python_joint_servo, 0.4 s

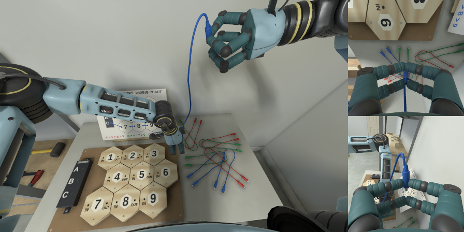R joints 95 73 -58 120 135 -51 51, 424 -98 576, 29 91 -30, 94 -20 29, 5, tips 19 -10 108, 19 11 108, -19 5 107, -19 -5 107. L joints 108 14 -117 107 -78 50 86, 392 -51 185, 0 -25 -97, 100 0 0, 0, tips 19 4 110, 19 -6 110, -19 -9 108, -19 9 108. Torso joints 772. Base. Head -5 48. Camera 145 -9 670, 66 -6 -75, -9 -100 0
right.servo_j([1.666, 1.267, -1.017, 2.101, 2.351, -0.888, 0.895])
right.gripper.move(0.005)
right.move_thumb(0.019, -0.010, 0.108)
right.move_index(0.019, 0.011, 0.108)
right.move_middle(-0.019, 0.005, 0.107)
right.move_ring(-0.019, -0.005, 0.107)
left.servo_j([1.877, 0.251, -2.040, 1.868, -1.366, 0.867, 1.497])
left.gripper.move(0.000)
left.move_thumb(0.019, 0.004, 0.110)
left.move_index(0.019, -0.006, 0.110)
left.move_middle(-0.019, -0.009, 0.108)
left.move_ring(-0.019, 0.009, 0.108)
torso.move(0.772)
base.move(0.000, 0.000, 0.000)
head.move(-0.087, 0.837)

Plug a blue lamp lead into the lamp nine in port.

right.servo_j([1.659, 1.247, -1.028, 2.075, 2.342, -0.891, 0.885])
right.gripper.move(0.000)
right.move_thumb(0.019, -0.004, 0.103)
right.move_index(0.019, 0.001, 0.100)
right.move_middle(-0.019, -0.004, 0.099)
right.move_ring(-0.019, 0.004, 0.099)
left.servo_j([1.863, 0.251, -2.040, 1.841, -1.354, 0.872, 1.468])
left.move_thumb(0.019, -0.002, 0.105)
left.move_index(0.019, 0.002, 0.104)
left.move_middle(-0.019, -0.003, 0.104)
left.move_ring(-0.019, 0.003, 0.104)
base.move(-0.090, -0.001, 0.001)
